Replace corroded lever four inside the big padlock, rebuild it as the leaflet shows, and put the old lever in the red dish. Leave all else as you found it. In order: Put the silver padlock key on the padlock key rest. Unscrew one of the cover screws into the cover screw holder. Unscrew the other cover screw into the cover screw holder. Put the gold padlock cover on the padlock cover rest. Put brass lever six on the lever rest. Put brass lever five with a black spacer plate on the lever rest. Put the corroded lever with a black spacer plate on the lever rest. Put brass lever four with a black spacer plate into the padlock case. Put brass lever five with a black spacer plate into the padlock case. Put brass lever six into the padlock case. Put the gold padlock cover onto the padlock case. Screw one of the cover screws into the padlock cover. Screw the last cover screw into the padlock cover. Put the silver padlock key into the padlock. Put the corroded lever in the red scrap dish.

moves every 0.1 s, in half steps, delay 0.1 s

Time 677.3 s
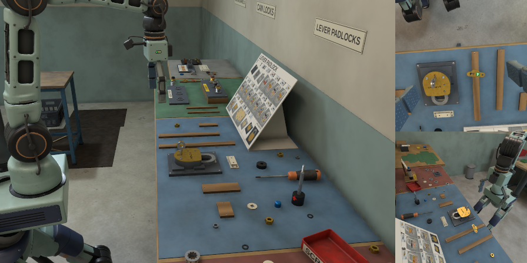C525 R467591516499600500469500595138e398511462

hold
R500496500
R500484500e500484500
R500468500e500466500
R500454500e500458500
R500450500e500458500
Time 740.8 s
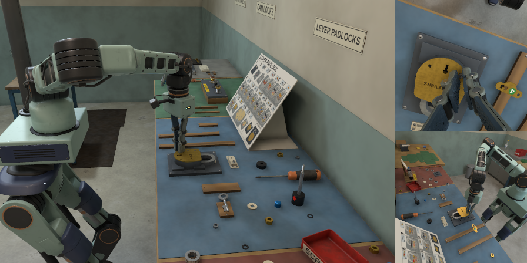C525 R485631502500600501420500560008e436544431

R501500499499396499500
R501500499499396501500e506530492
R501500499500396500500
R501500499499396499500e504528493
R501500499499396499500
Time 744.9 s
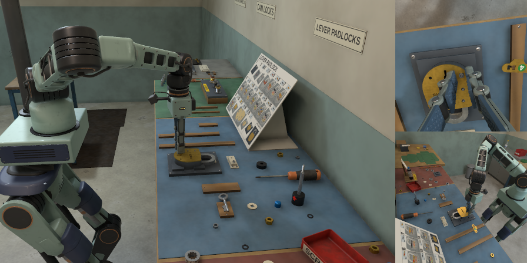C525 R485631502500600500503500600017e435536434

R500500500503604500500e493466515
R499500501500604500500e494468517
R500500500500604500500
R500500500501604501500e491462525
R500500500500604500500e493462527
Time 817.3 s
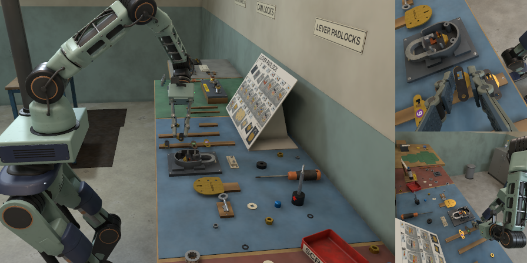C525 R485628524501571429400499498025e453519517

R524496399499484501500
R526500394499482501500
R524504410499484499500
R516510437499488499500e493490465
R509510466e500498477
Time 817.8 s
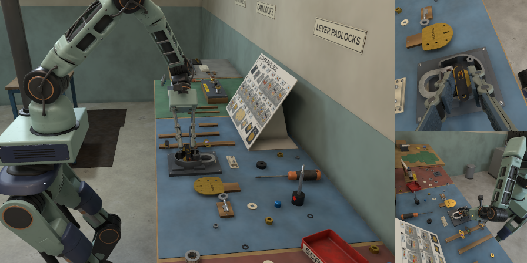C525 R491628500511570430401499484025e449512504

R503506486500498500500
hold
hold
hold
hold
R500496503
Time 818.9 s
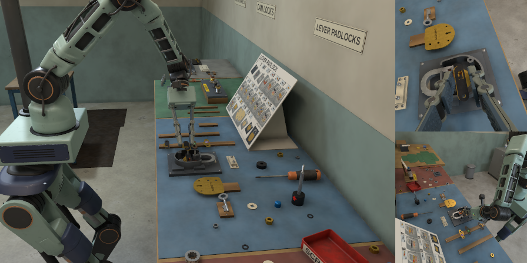C525 R489625508512570430401499483025e447511508

R475502597499502501500
R478514583
R482528565501502501500e522534537
R491548537e527538524
R497560514e527538519
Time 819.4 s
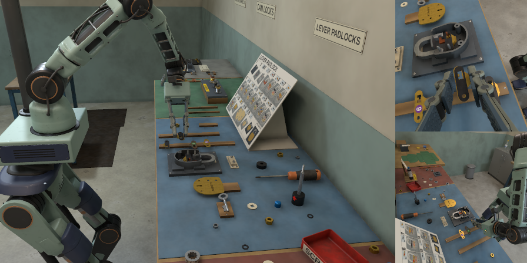C525 R484631528510570429401498485025e453520520

R500548503e520528512
R500528500e510514504
R499512499e503504500
Re500500497
hold
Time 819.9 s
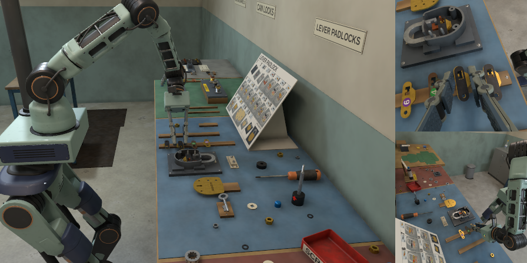C525 R484638529510570430401499484025e456524522

hold
R500502500500500500510
R500502500500500500507
hold
hold
R501500499
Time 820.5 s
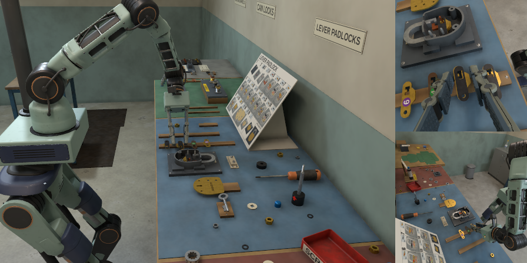C525 R484638529510570429401499484032e456524522

R501494499
R501488499
hold
hold
hold
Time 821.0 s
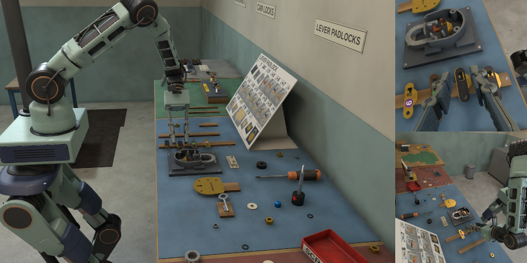C525 R484637528510570430401499484032e455523521

R500500511500500506490
R502500523500502508500
R502502523500502508500
R503502517498500507500
R501506510
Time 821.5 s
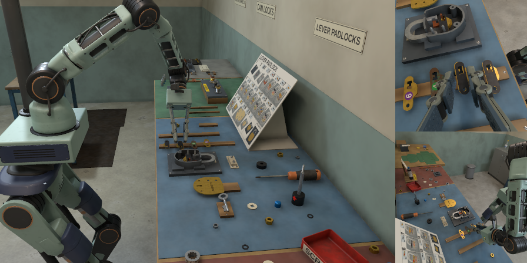C525 R484637533505570429401492485022e457526524

R501508504
R501506501
R500502500
hold
hold
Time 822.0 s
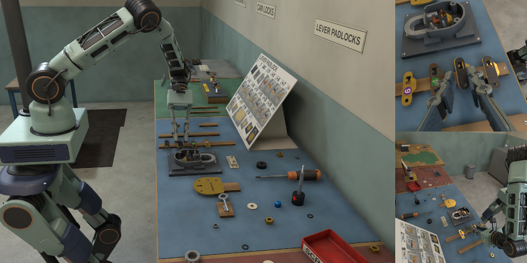C525 R485638533505570429401492485022e457527524

R500500500500500500491
hold
hold
hold
R500498500
R500492500500500500496
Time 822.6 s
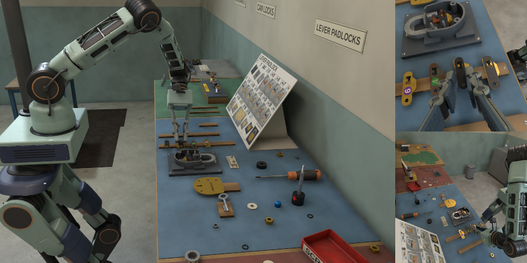C525 R485638533505570429401492485017e457527524

R506490500
R513490502
R520492503
R525496503
R523500503
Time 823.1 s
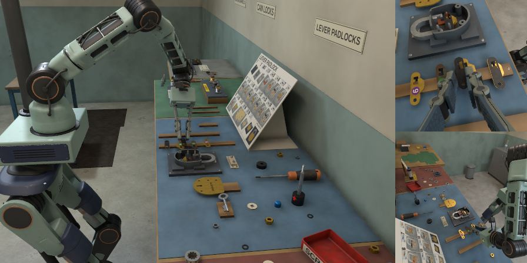C525 R489636534505570429401492485017e457527524

hold
hold
R500500500
hold
R493500498500498500500
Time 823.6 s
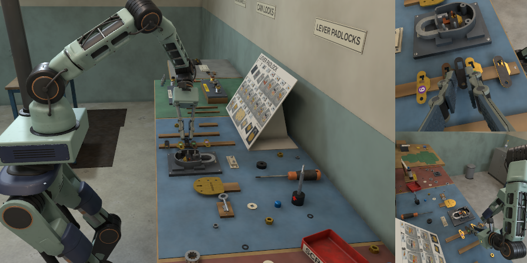C525 R490636534505570429401492485017e458528524

R479500495500496500500
R473502495500494500500
R477504497
R486506500501498501500
R494508500
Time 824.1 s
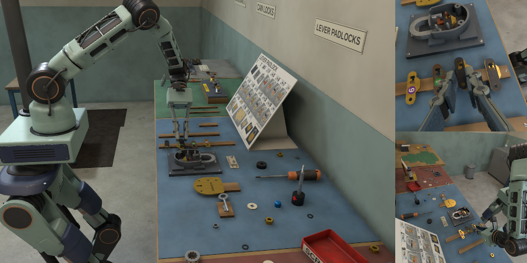C525 R485637533508570429402492481017e456525524

R499508499
hold
hold
hold
R500500500500500500510
R500500500499500499505
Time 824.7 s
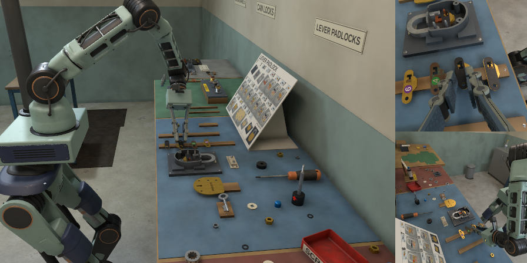C525 R485638533508571430402492481017e456526524

hold
hold
R500496500
R500490500e502496490
R500490500
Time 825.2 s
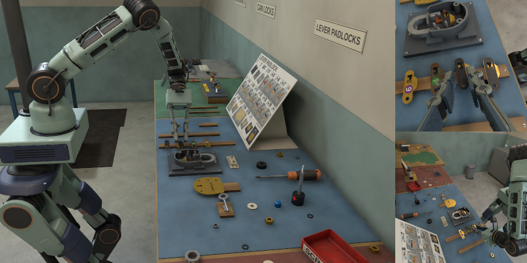C525 R484637533508570429402493481022e456526524

hold
R500498500
hold
hold
R499502487501500496510
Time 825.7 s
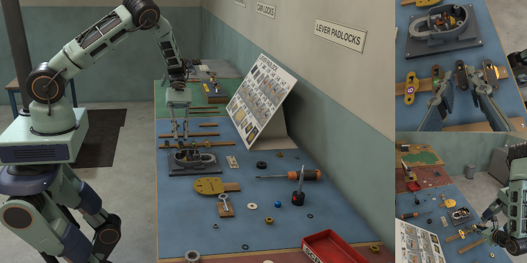C525 R484636533508570429402493481022e456525523

R498502475503500492500
R496502476502502490500
R497506486502502493500
R500510494
R500510497
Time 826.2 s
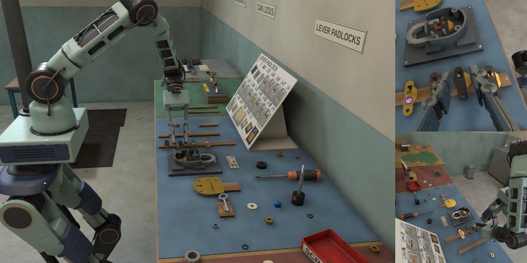C525 R484638528512571430402499482032e455523521

R500508500
hold
hold
R500500500500500500490
hold
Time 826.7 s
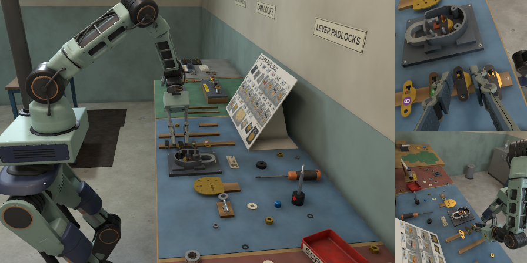C525 R484638529512571430402499482030e455523522

hold
hold
R500490500
R500474500
R502458490
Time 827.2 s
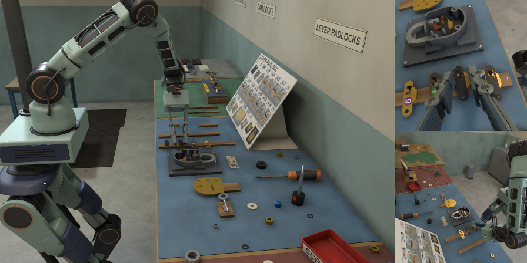C525 R484636529512571430402499482025e454521521

R506448475
R513458451
R522480423
R527494404499502501500e494480445
R526500400500502500500e494484445
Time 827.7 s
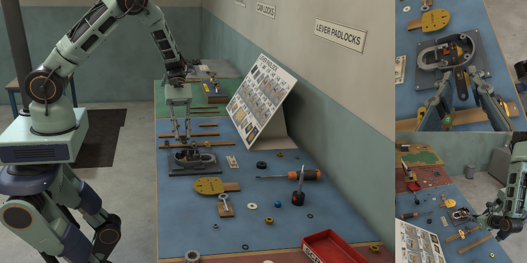C525 R488627512511571430402499483025e449513510

R522504414e494488456
R515510441499502499500
R510510468
R504506487
R500500497
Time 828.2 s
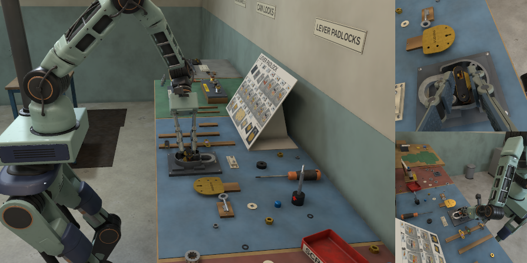C525 R492629498511571430401499484025e449512503

hold
hold
hold
R501504501
R501508501
R500512500
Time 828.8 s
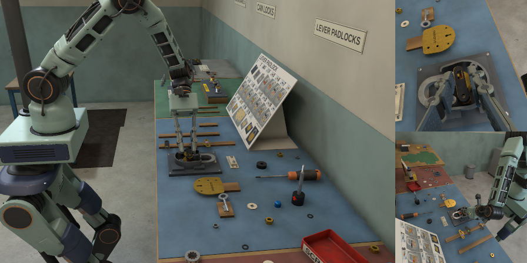C525 R492630498511570430401499484025e449512503

R499512501501498501500
R500514500
R500512500500502500500
R499510501
hold
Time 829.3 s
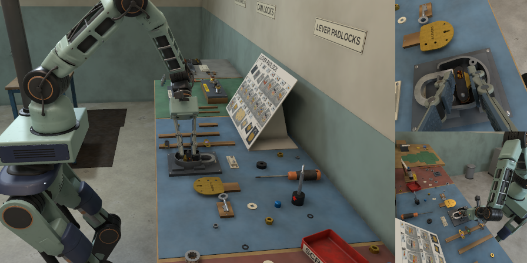C525 R492633498510571430401499484025e451514504

hold
hold
R500500500500500500510
R500500500500500500507
hold
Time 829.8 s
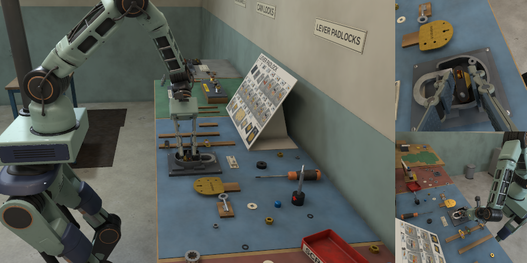C525 R492633498511571430401499484032e451514504

hold
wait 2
R500484500
R499468504
R490462515
R480468531
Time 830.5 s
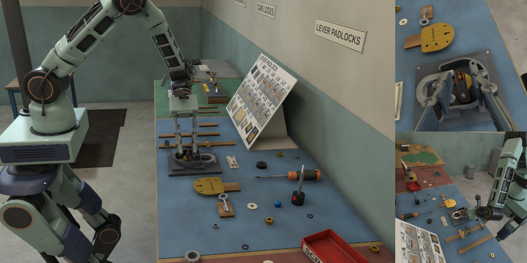C525 R491629499511571430401499484032e448511504

R462482556500502500500
R448494578500504500500
R442498590e504512544
R444502588499502501500e508516545
R448514578e512522547
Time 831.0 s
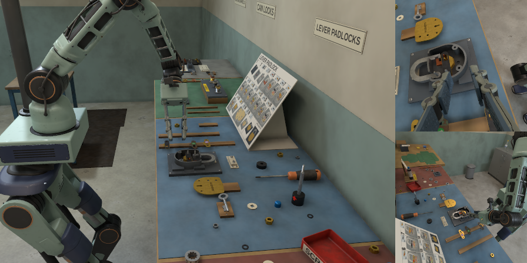C525 R479625518510571430401499486032e447511514

R457526564500504500500
R473538538
R490540515
R500526503501500501500
hold
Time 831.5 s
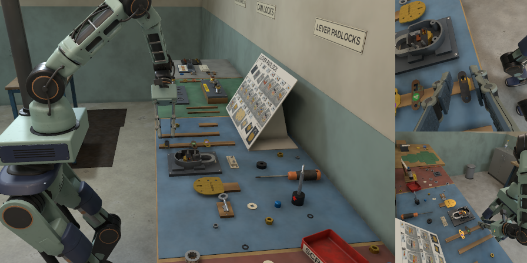C525 R471633530508570429401499487032e451518522

hold
hold
R499514501
R499524501
R500522500
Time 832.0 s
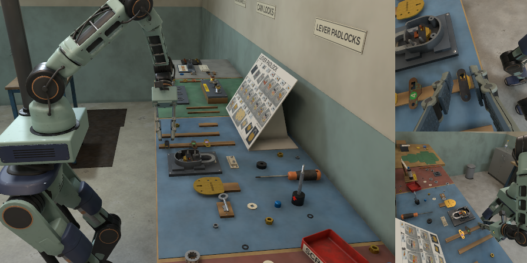C525 R471636530508571430401499487032e452520523

R500514500
hold
hold
hold
R500502500500500500486
hold
